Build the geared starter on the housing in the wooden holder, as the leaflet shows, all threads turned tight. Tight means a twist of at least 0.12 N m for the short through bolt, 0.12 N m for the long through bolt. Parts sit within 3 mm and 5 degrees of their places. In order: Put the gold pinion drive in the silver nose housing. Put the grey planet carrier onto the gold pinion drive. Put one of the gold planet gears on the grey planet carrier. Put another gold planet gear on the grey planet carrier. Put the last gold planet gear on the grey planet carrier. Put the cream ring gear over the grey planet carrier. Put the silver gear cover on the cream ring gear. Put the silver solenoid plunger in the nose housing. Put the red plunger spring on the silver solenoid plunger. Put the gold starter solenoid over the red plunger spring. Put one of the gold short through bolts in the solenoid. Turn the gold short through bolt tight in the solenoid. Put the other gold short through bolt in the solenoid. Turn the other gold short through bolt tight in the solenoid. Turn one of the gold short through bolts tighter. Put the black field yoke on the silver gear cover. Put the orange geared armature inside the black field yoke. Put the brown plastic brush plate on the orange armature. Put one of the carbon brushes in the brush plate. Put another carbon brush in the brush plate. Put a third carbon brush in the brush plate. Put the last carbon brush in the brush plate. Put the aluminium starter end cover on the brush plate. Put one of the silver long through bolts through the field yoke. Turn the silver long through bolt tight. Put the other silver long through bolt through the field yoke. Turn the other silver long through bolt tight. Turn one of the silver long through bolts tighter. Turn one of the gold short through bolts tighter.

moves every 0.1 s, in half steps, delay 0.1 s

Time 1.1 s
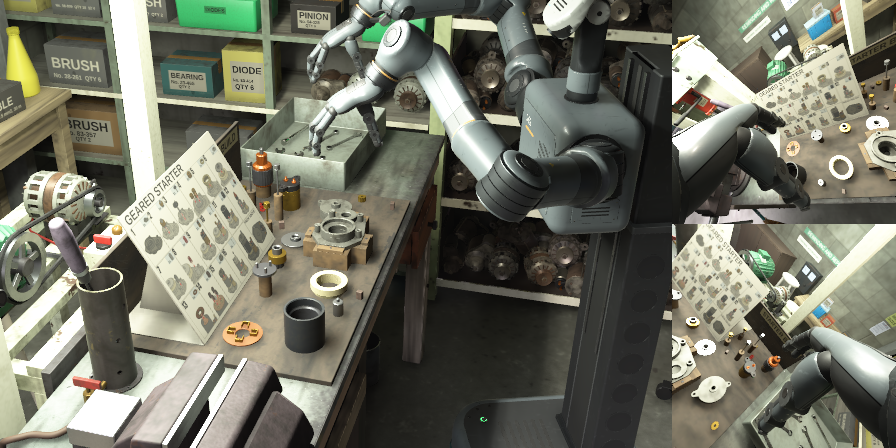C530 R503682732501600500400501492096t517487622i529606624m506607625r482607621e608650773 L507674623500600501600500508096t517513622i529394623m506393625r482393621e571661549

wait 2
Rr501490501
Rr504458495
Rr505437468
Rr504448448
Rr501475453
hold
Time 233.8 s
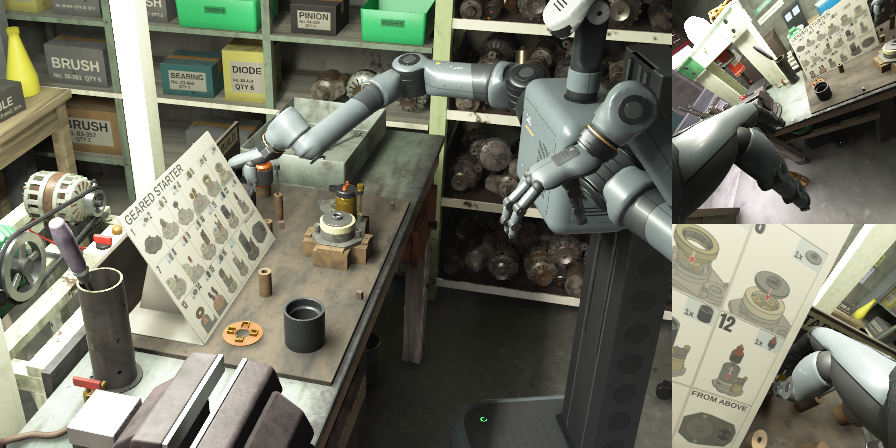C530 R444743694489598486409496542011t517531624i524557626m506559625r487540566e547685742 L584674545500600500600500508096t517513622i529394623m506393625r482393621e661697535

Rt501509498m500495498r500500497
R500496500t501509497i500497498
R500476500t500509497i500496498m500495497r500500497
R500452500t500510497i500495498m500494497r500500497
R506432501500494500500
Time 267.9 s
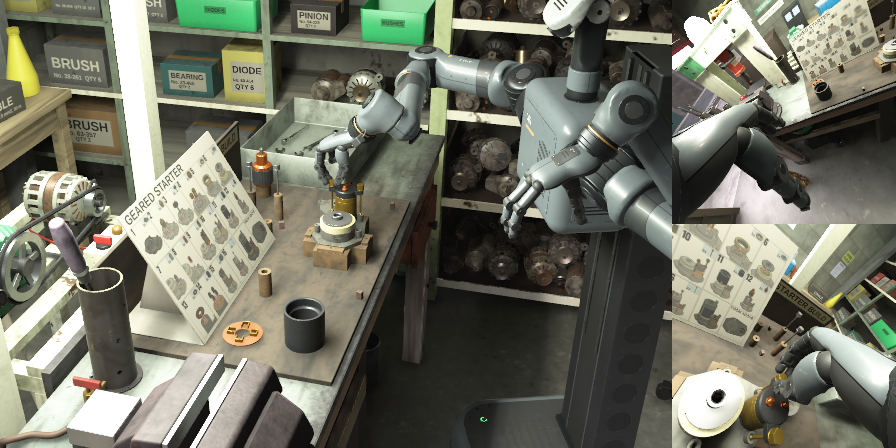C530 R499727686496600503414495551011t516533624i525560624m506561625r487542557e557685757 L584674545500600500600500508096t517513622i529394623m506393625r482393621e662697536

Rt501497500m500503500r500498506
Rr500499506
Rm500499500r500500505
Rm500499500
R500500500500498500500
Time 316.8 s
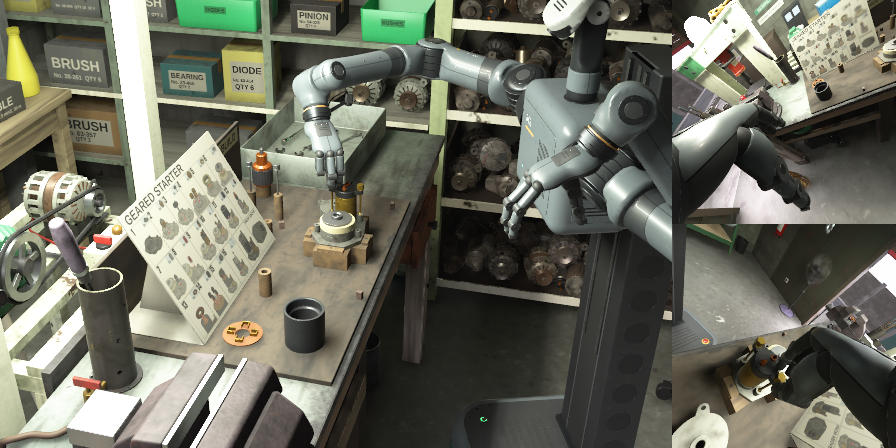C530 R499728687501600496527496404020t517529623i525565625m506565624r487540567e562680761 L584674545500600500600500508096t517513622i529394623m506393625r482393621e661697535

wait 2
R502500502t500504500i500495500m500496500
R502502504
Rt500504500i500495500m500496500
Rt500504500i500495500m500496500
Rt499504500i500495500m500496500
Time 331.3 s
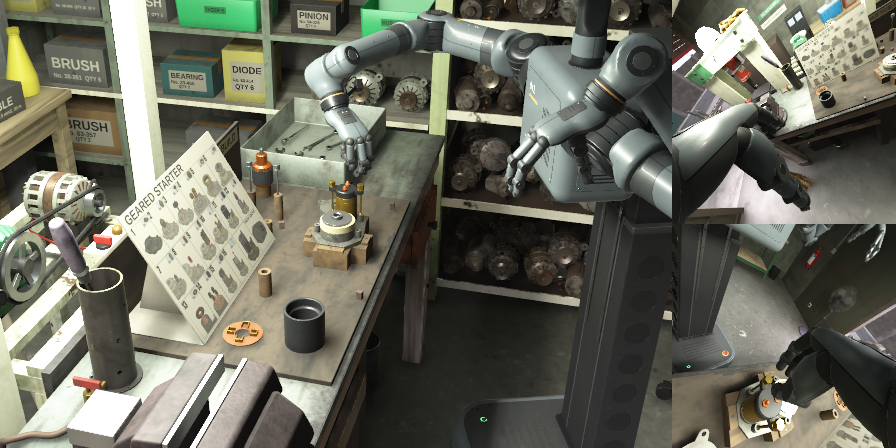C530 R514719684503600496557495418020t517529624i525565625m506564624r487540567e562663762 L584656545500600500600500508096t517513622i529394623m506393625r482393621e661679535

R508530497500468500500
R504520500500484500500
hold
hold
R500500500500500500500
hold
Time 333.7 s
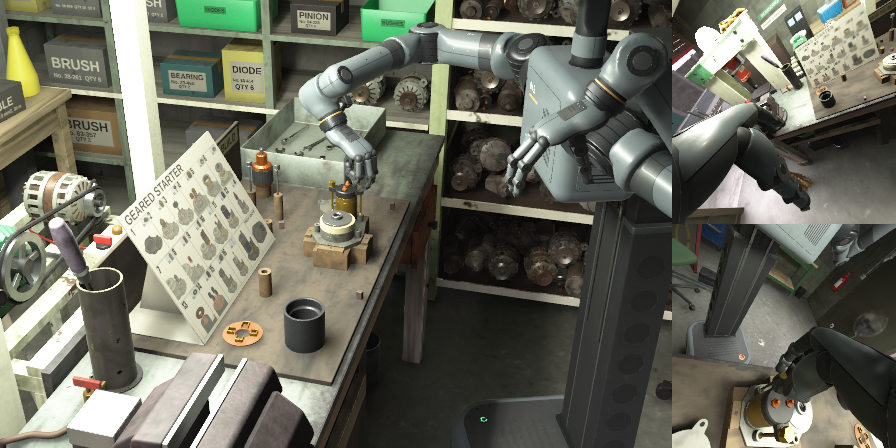C530 R515728683504600497573495431009t517535624i525560624m506560624r487540567e558669757 L584656545500600500600500508096t517513622i529394623m506393625r482393621e661679535

Rr500500497
R500500500500506500500r500500497
R500500500500518500500r500500497
R500498500500542500500r500500497e525482526
R502498498500572502500
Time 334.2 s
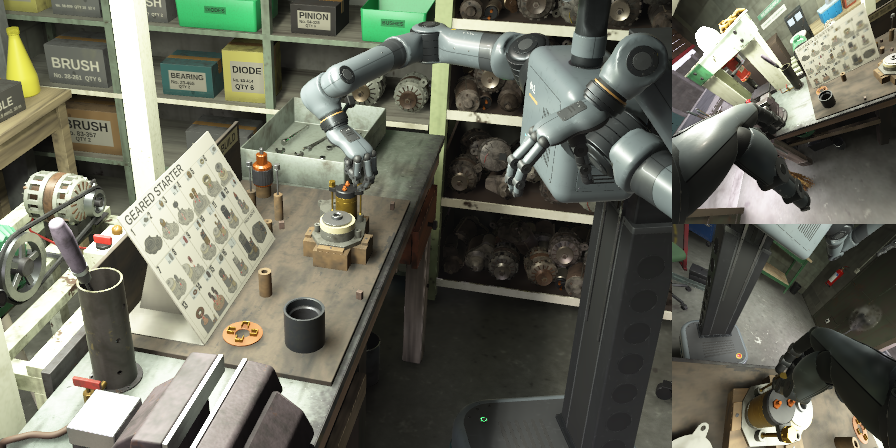C530 R515728683504600497566495425007t517536623i525559624m506559624r487540561e559669758 L584656545500600501600500508096t517513622i529394623m506393625r482393621e661679535

R502498498500594502500t502512496m500494498r500501497
R504498498498600500500
R502500498498596500500
R500500498500586500500r500501498
R500498500500578500500
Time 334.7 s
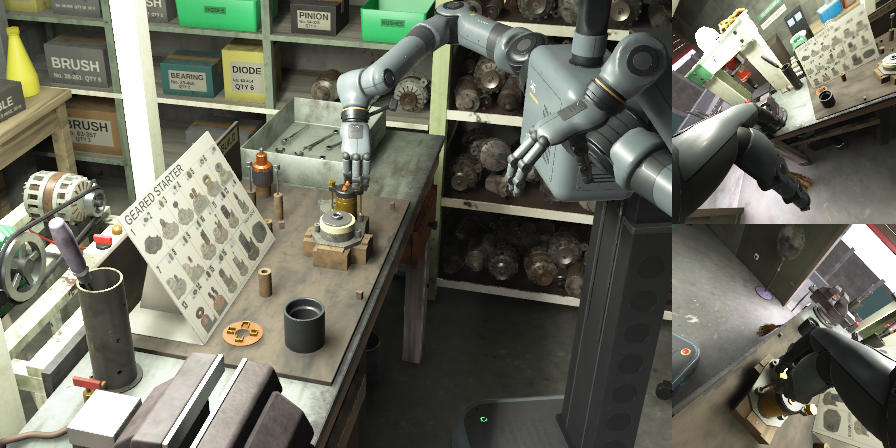C530 R516728683500600497488497401006t516536623i524558624m506559625r487541558e575661771 L584656545500600500600500508096t517513622i529394623m506393625r482393621e661678535

R500498498498574500500
R500498498498570500500
R502500498498570500500e519540508
R500500496500582500500t504511497m500492497r500501500e509572507 Le496502498
R500498496500594502500
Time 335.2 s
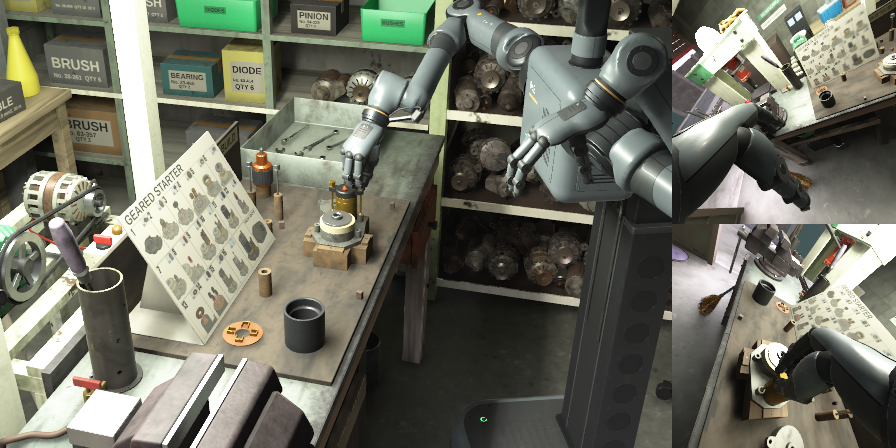C530 R517728682498600497429497430005t515537623i524557624m506559625r487542556e583660775 L584656545500600501600500508096t517513622i529394623m506393625r482393621e661679535

R498498496500602502500
R496498496500600502500
R496498498500582502500
R498498498502556500500
R498498500502530500500
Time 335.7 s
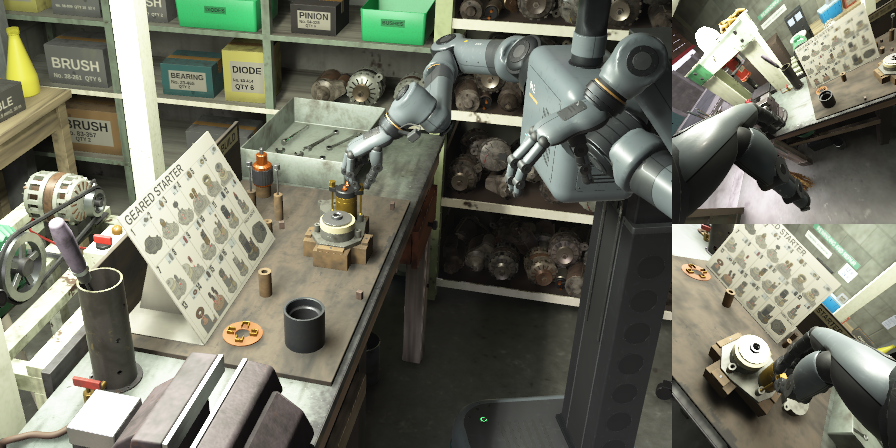C530 R516727682496600499400496504006t516536623i524557624m506559625r486543556e575681769 L584656545500600500600500508096t517513622i529394623m506393625r482393621e661679535

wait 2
Rt504509497i500498499m500493497
Rt501504499i500499500m500497499
Rt500499500i500501500m500501500
Rt500499500
Rt500499500i500502500m500502500
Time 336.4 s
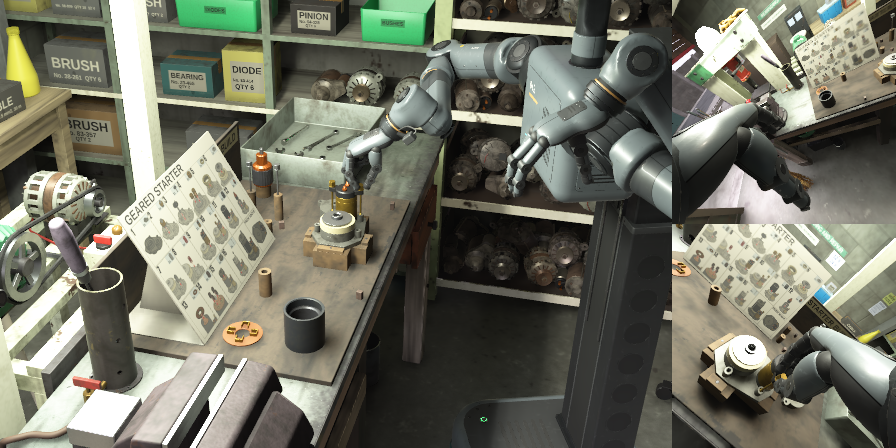C530 R516727682496600500401496512008t515535623i524558624m506560625r486543556e572684766 L584656545500600500600500508096t517513622i529394623m506393625r482393621e661679535

Rt500498500i500503500m500503500
Rt501496500i500505500m500505500r500500501
Rt501495499i501506500r500499505
Rt501496500m500502499
Rt501498500i500501500r500499505
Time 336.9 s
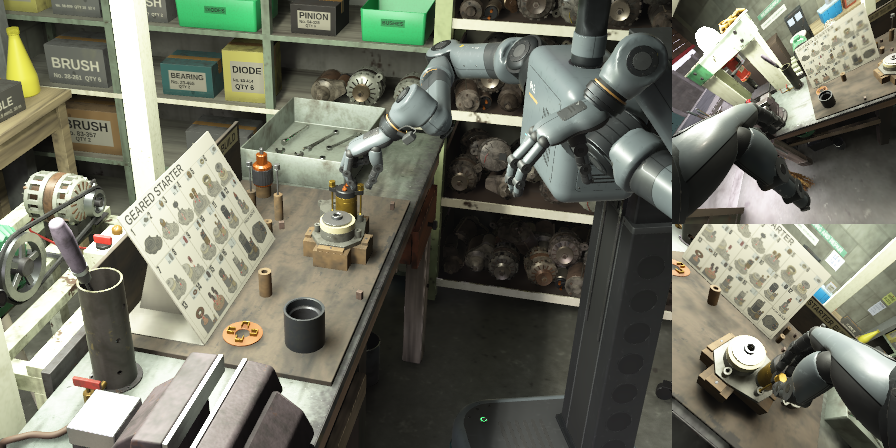C530 R516727682496600500401496512018t516530623i525564624m506565625r487542559e571684766 L584656545500600500600500508096t517513622i529394623m506393625r482393621e661679535

Rr500499505
Rr500499505
hold
R500500500500490500500
R502500500500476500500
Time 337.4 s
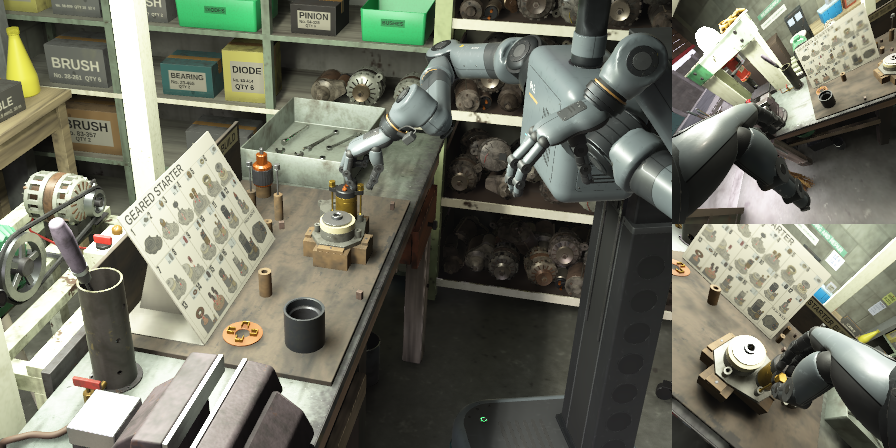C530 R516727682496600500401496512020t517529623i525564624m506565624r487541566e571684766 L584656545500600500600500508096t517513622i529394623m506393625r482393621e661679535

R502500502500446500500
R500500504500418500500
R502498504500402500500
R502498504498398500500e537416527
R498498502498408500500
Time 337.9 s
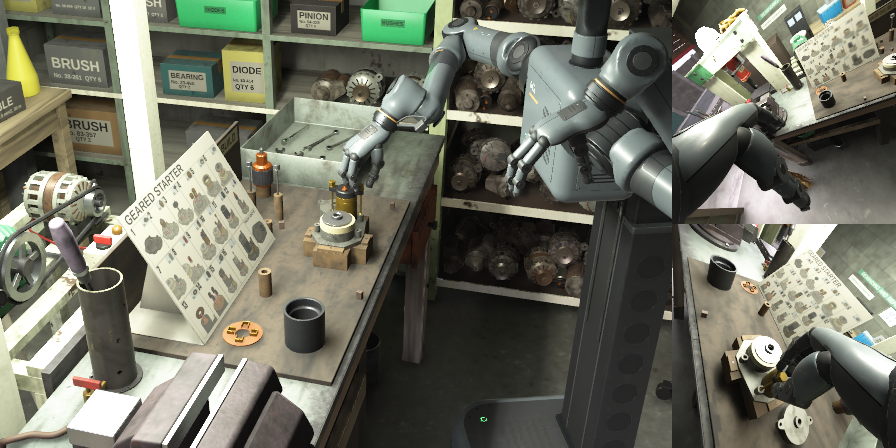C530 R517728682497600499414497449020t517529623i525564624m506565624r487541566e582672774 L584656546500600500600500508096t517513622i529394623m506393625r482393621e661679535

R494498503498420500500
R496500502498424500500
R496498502498426500500
R498498500500426500500
R500498500500418498500
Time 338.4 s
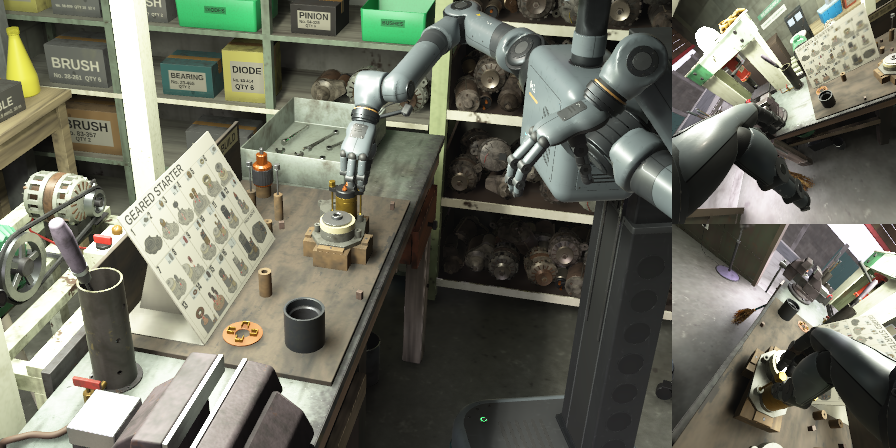C530 R516728683499600496470496405020t517529623i525564624m506565624r487541566e581661774 L584656545500600500600500508096t517513622i529394623m506393625r482393621e661679535

R498500500500406498500
R496500498500400500500e429536452
R496500500500398500500
R498500500502410498500
R500500500502434498500
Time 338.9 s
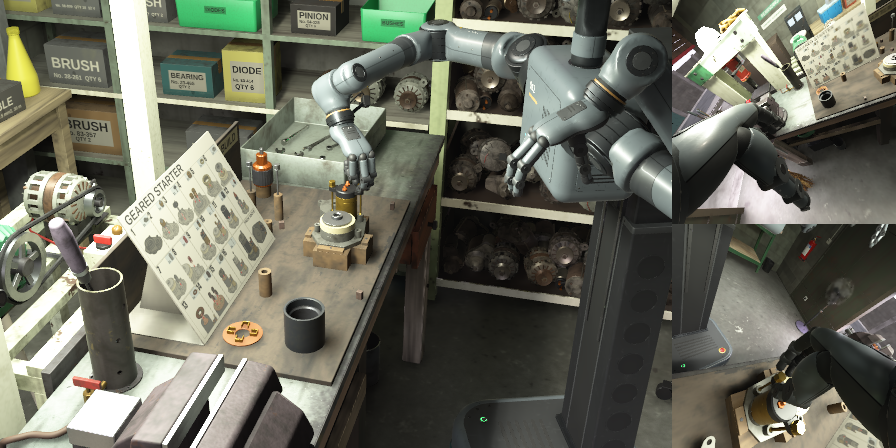C530 R515728683502600496553495416020t517529623i525564624m506565624r487541566e565670764 L584656545500600500600500508096t517513622i529394623m506393625r482393621e661679535

R500500502502460500500
hold
hold
hold
hold
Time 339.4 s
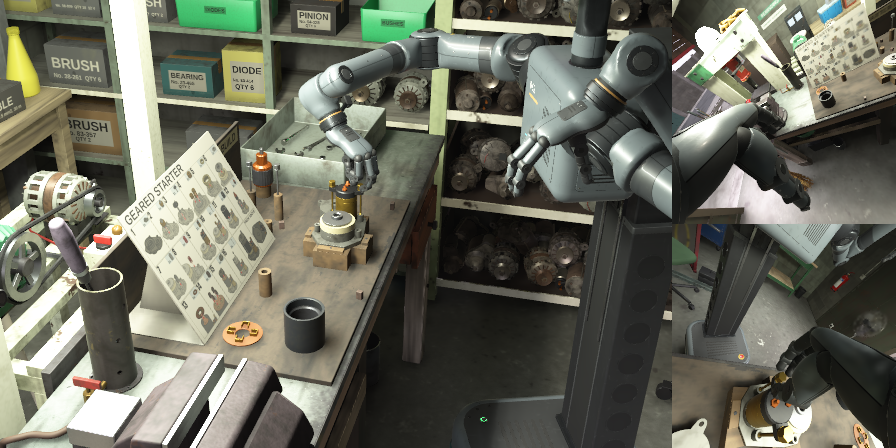C530 R515728683503600497572495431020t517529623i525564624m506565624r487541566e558673757 L584656545500600500600500508096t517513622i529394623m506393625r482393621e661679535

hold
R502502500t500504500i500497500m500495500
hold
Rt500504500m500495500
Rt500504500i500497500m500495500
Rt500504500i500497501m500501500
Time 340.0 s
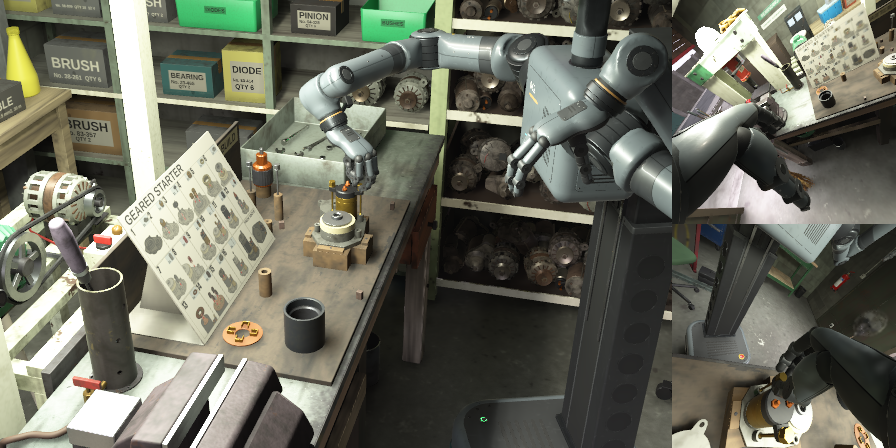C530 R515728683503600497572496431012t517533623i525561624m506561625r487541566e558673757 L584656545500600500600500508096t517513622i529394623m506393625r482393621e661679535

Rt500504500m500501499
R500500502500512500500t500499500i500496500
R500500500500526500500t500504499i500497499m500496499
R502500500500546500500t501514495i499492497m500492497r500500498
R502500500500566500500t503523491i499489495m500488495r500500497e546476546
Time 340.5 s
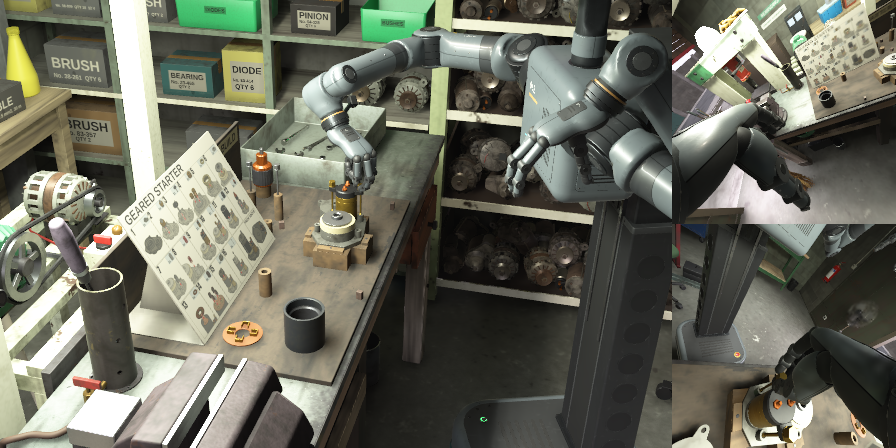C530 R516728683503600497563496422008t517535623i525558625m506560624r487541566e560673759 L584656545500600501600500508096t517513622i529394623m506393625r482393621e661679535

R502500500500574500500t502518494i499491497m500492497
R502498498498576500500t504517494r500500497
R502498498498576500500m500492497r500500497
R502498498500576500500
R500500498500576500500r500500497
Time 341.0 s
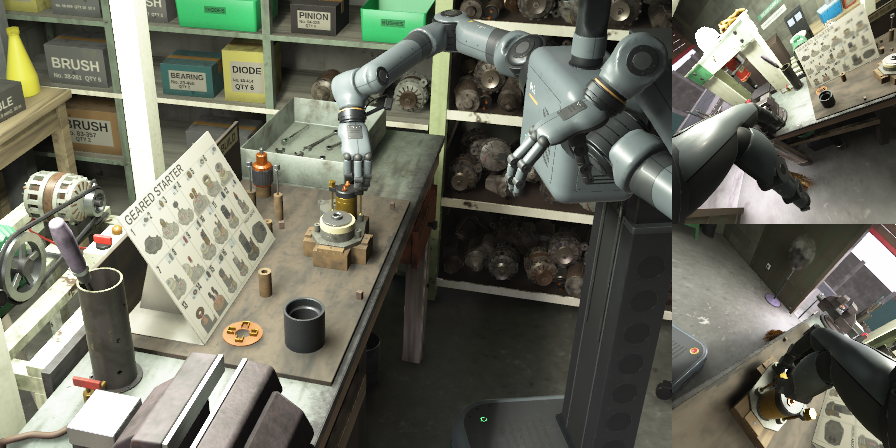C530 R516728683500600496492496400005t515537623i524557624m506559624r487541561e576664772 L584656545500600500600500508096t517513622i529394623m506393625r482393621e661679535

R500500500500576500500
R500498500500576500500
R500498498500576500500t505518493i499491496m500491496r500501498
R500498498498576500500t506521492i499490496m500490496r500501498
R500498498498576500500t506517494i499492497m500492497r500501498
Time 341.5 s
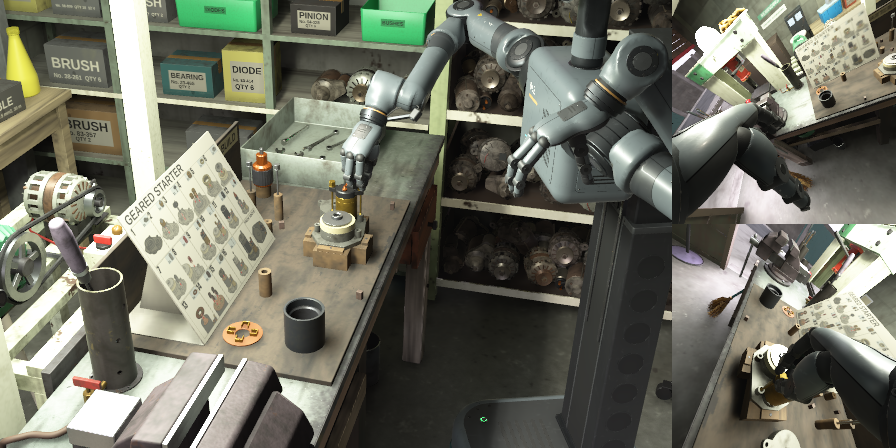C530 R517728682498600497430497429005t515537623i524557624m506559624r487542558e583662775 L584656545500600501600500508096t517513622i529394623m506393625r482393621e661679535

R500498498500578500500t507520492i499491496m500490495r500501498
R498498498500578500500t507522491i499490496m500489495r500501499
R498498498500576500500t507524489i499488495m500487494
R498498498500574500500e450556464
R498498498500564500500t508521491i499490496m500489494
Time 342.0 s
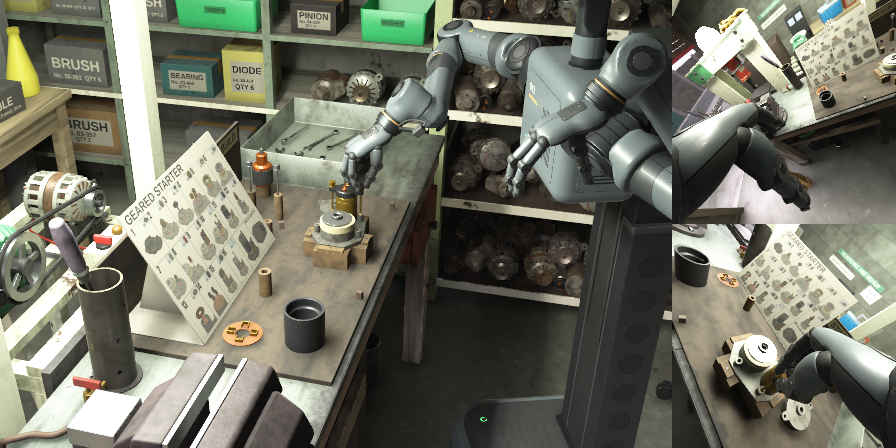C530 R517728682497600499401496483004t514537623i524556624m506559624r486543556e579673772 L584656545500600500600500508096t517513622i529394623m506393625r482393621e661679535

R498498500500548500500t508523490m500488494
R498498500500528500500t509525490i499490496m500487494
hold
Rt510525489
hold
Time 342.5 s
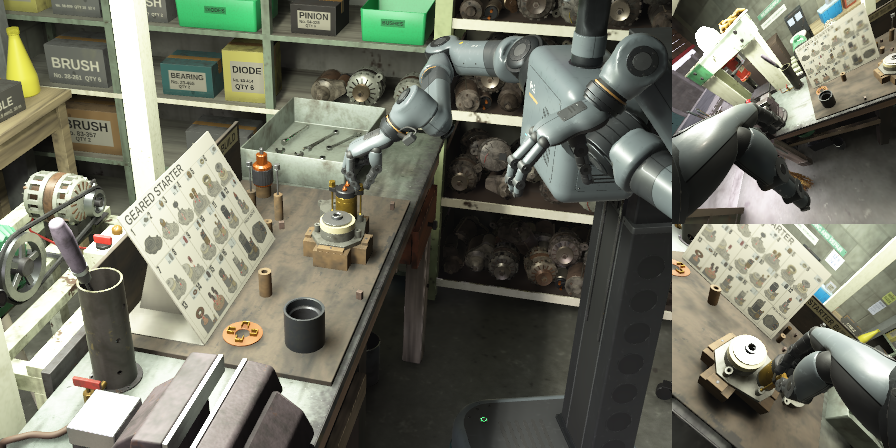C530 R516728681496600500401496513004t514537623i524556624m506559624r486543556e571681766 L584656545500600500600500508096t517513622i529394623m506393625r482393621e661679535

Rt508519493i499492497m500490496
Rt502507498i500497499m500497499
Rt500499500i500501500m500501500
Rt500499500i500501500m500501500
Rt501499500i500502500m500502500
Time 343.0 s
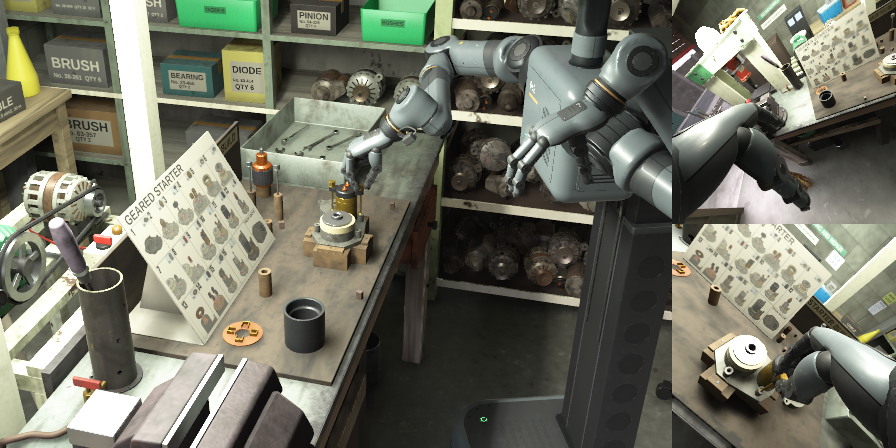C530 R516728681496600500401496513007t513535623i524557624m506560625r486543556e571681766 L584656545500600501600500508096t517513622i529394623m506393625r482393621e661679535

Rt501499500i500502500m500502500
Rt501495500i501505500m500505500r500499502
Rt502494500i501506500r500499505
Rt502496500i501506500m500502500r500497506
Ri500503500r500498506
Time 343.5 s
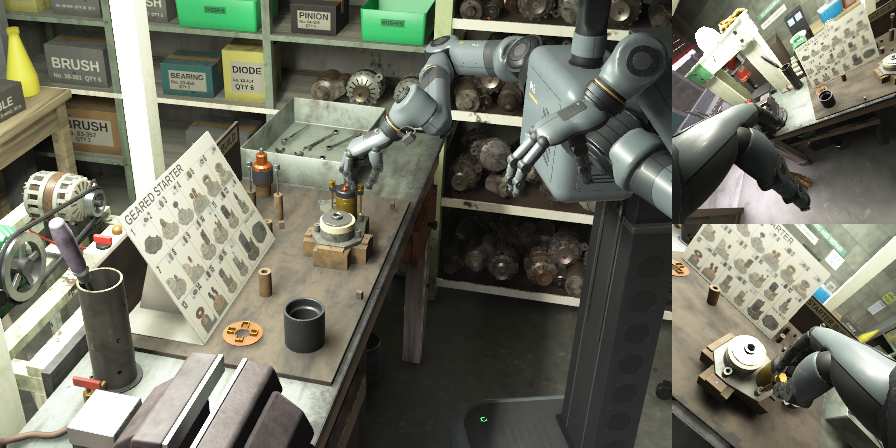C530 R516727682496600500401496513019t515529623i525563624m506565625r487542560e571681766 L584656545500600500600500508096t517513622i529394623m506393625r482393621e661679535

Rt501500500r500499505
Ri500499500r500500504
R500500500500498500500
R502500500502488500500
R502500502502474500500t501500500
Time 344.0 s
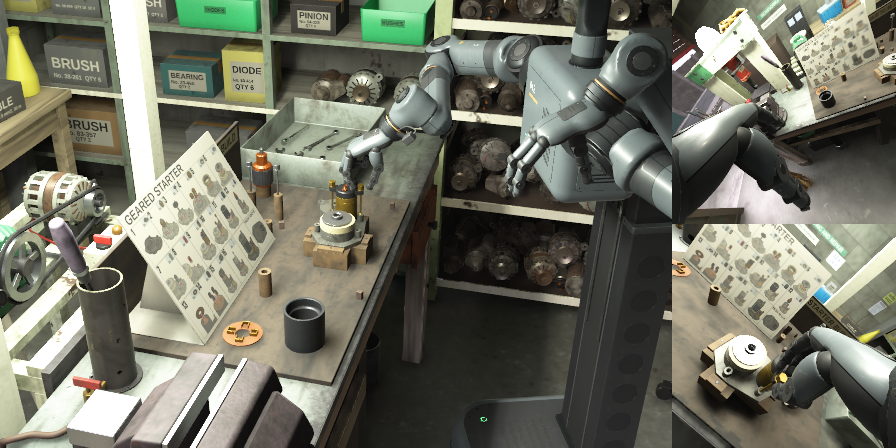C530 R516727682496600500401496511020t516529623i525565624m506565624r487540566e571681766 L584656545500600500600500508096t517513622i529394623m506393625r482393621e661679535

R502500502500444500500e542452536
R502500504498414498500
R503498506498400498500
R500498504498400500500
R498498502498412500500e515436507
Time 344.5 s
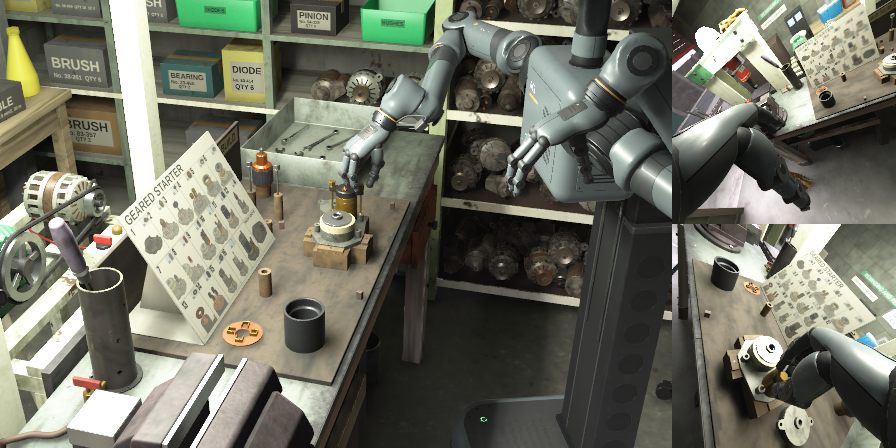C530 R517728682498600499415497448020t517529623i525564624m506565624r487540566e581668774 L584656546500600500600500508096t517513622i529394623m506393625r482393621e661679535

R496498502498422500500
R494498503498426500500
R496500502498428500500
R498500500500426500500
R500500500500418500500
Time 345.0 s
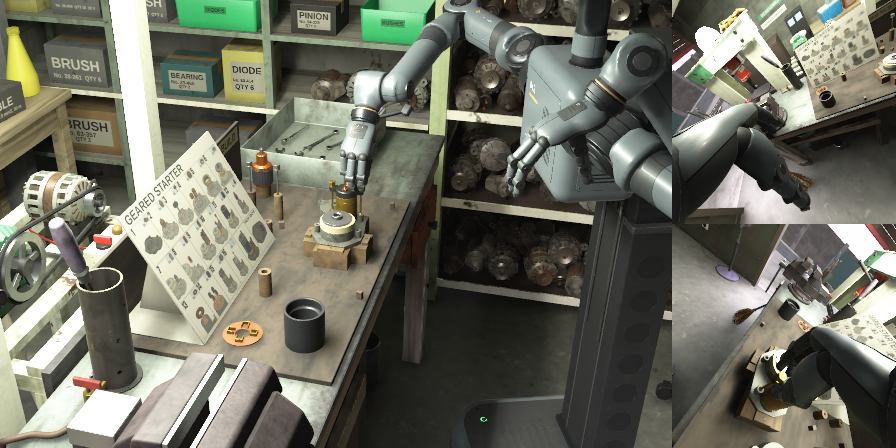C530 R516728683499600496470496405020t517529623i525564624m506565624r487540566e580658773 L584656545500600500600500508096t517513622i529394623m506393625r482393621e661679535

R500500498500408498500
R498500498500400498500
R496500500500396500500
R498500500500410500500e434528442
R500500500502434498500
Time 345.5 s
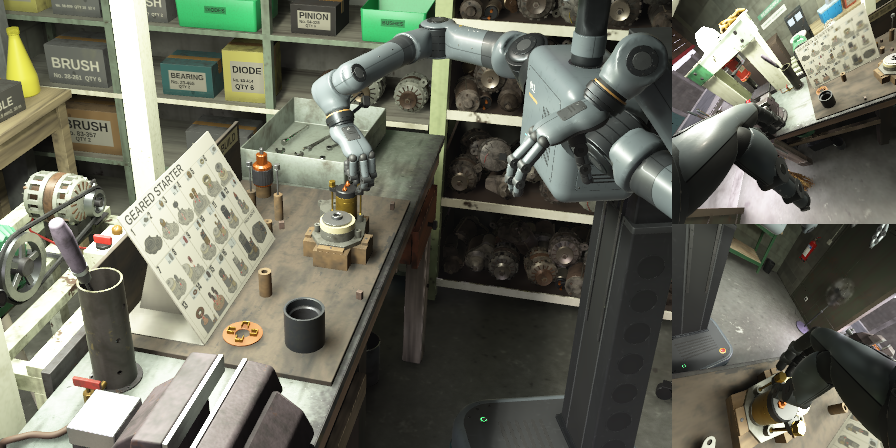C530 R515728683502600495553495416020t517529623i525564624m506565624r487540566e565668764 L584656545500600500600500508096t517513622i529394623m506393625r482393621e661679535

R500500502504460500500
R500500502502484500500
hold
hold
hold
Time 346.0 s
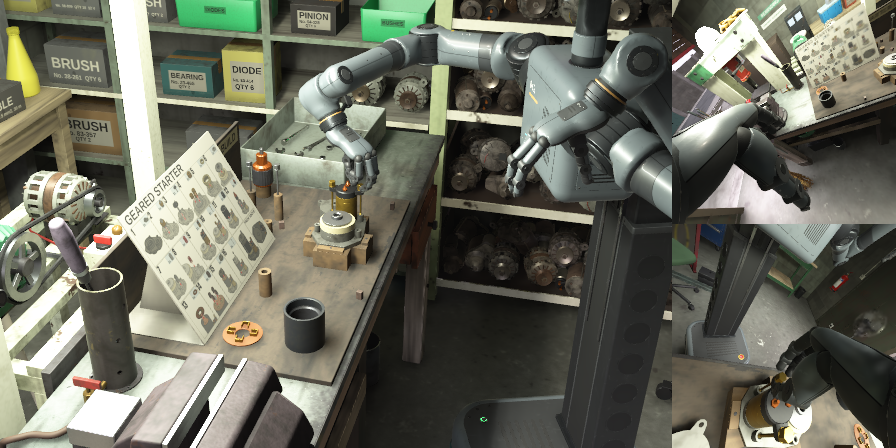C530 R515728683504600497572495431020t517529623i525564624m506565624r487540566e558670757 L584656545500600500600500508096t517513622i529394623m506393625r482393621e661679535

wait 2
R500502500t500502500i500498500m500497500
Rt500504500i500496500m500495500
Rm500495500
Rt500504500i500496500m500495500
Rt500503500i500496500m500501500
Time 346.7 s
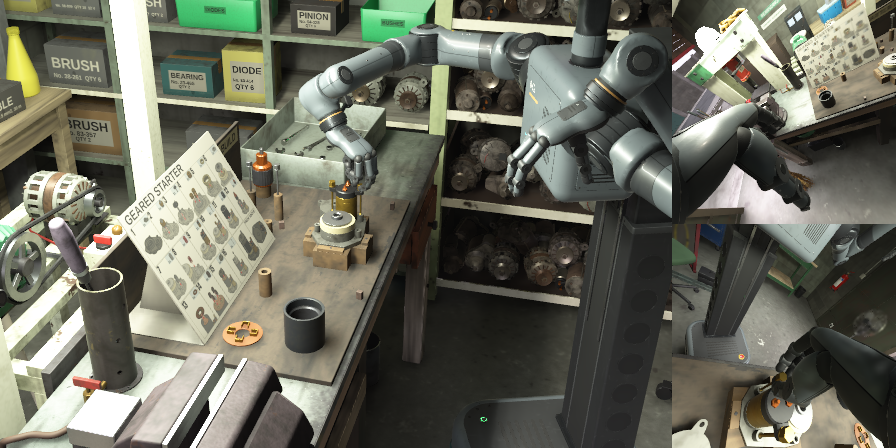C530 R515728683504600497572495431013t517532623i525561624m506561625r487540566e558670757 L584656545500600500600500508096t517513622i529394623m506393625r482393621e661679535

R500500502502502500500t499503500i500498500m500501499
R500500502500512500500t499503500i500501500
R500500500500524500500t500504500
R500500500500546500500t500504500
R502500500500564500500t501508498i500494499m500496499r500500499
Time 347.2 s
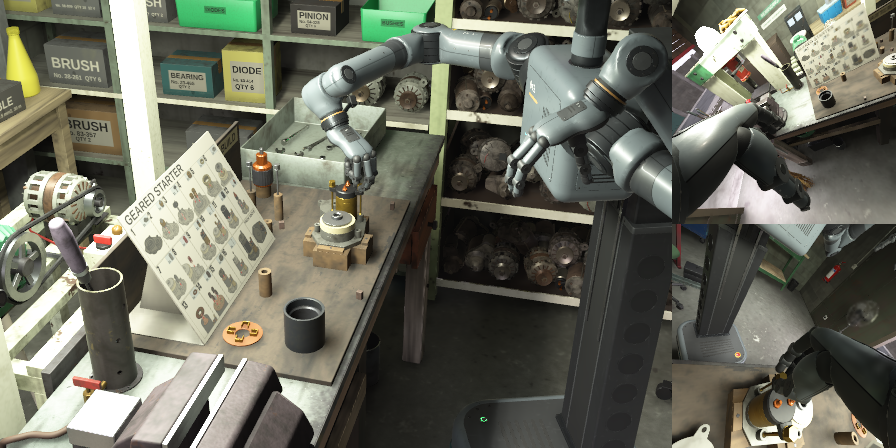C530 R515728683503600498563496422010t517535624i525561625m506561624r487540566e559670759 L584656545500600500600500508096t517513622i529394623m506393625r482393621e661679535

R504500500498574500500t502517493i499488496m500492497r500500497e552472545
R504498498498574502500t504524489i499484494m500489495
R504498498500574502500t505522491i499487495m500492496r500500497
R502498498500576500500t506516494i499490497m500494498r500500497
R502498498498576500500t508516494i499491497r500500497
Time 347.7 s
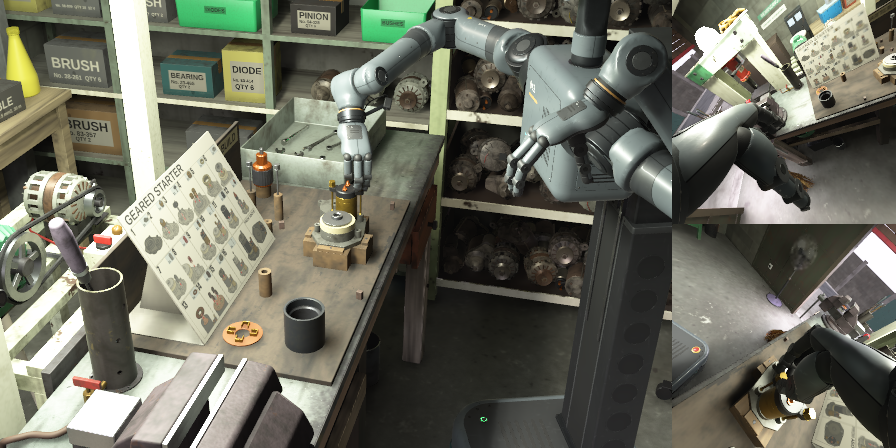C530 R516728683501600497500497400006t512537623i525558624m506559623r487540563e573663770 L584656546500600500600500508096t517513622i529394623m506393625r482393621e661679535

R502498498498574500500t509519493m500492497r500500497
R500498498500572500500t508518493m500493496r500500497
R498498498500572500500t505516494i499494497m500492496
R498498498500574502500r500501498
R498498496500574502500t507518493i499494498m500490496
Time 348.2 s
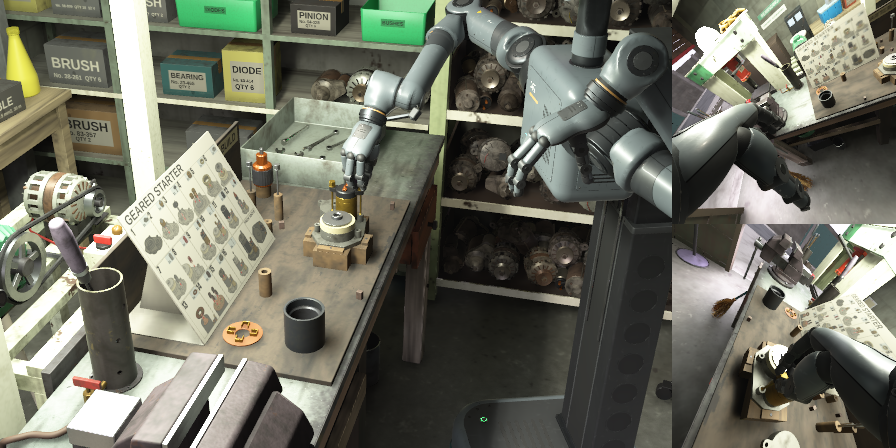C530 R517728683499600497438497422004t514538622i524556623m506561624r487540559e582659774 L584656545500600501600500508096t517513622i529394623m506393625r482393621e661679535

R496498496498576502500t507517493i500495498r500501499
R494498499498574502500i500496499m500489495r500501499e479538490
R494496501500564502500t502516494i500497499m500487494r500501499
R492496503500550500500t502519492i500496499m500485493r500501499
R494498505500530500500t502520491m500484492r500501499
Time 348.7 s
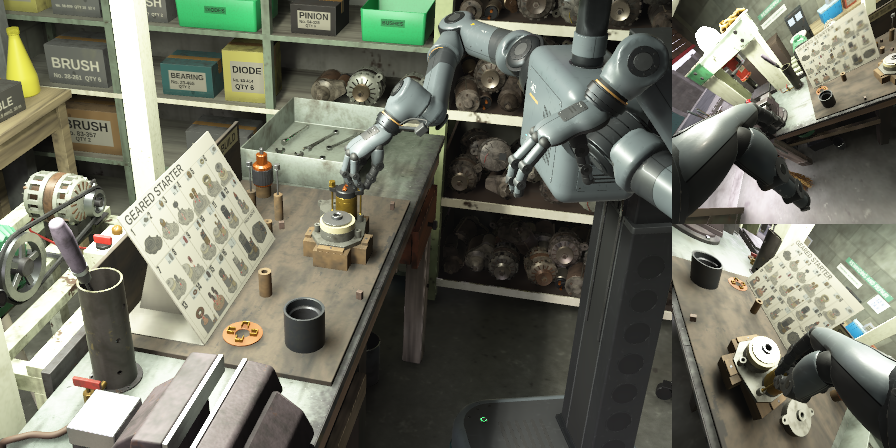C530 R517728681496600498404496473002t518539622i524552622m506562625r487542557e579668773 L584656545500600501600500508096t517513622i529394623m506393625r482393621e661679535

R495498507t503523490i500496499m500483492
Ri500497499
hold
Rt503519493m500485494
Rt501507498i500499500m500494498
Rt500499500i500501500m500501500
hold
R495500507502502500500t500499499i500503500m500502499
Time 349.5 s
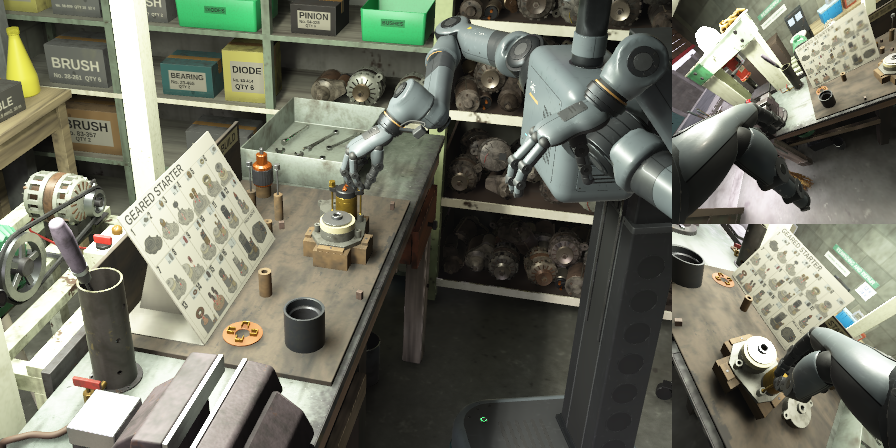C530 R517727681496600498402496481004t517537623i524551623m506563625r486543556e577671772 L584656545500600501600500508096t517513622i529394623m506393625r482393621e661679535

Rt500498499i500504500m500502499
Rt500495500i501508501m500504500r500500501
Rt500493501i501512502m500503500r500499505
Rt500493501i501512502m500501500
Rt500496501m500498500r500499505
